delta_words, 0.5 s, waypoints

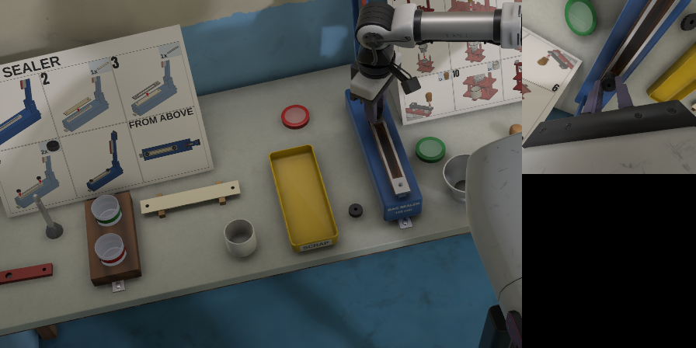R 86 1290 1094, 0 100 0, -56 0 -83, 23. Camera 1384, -8 80 59, 99 10 0

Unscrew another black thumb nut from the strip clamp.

R right 1 near 1 ccw 7 open 15
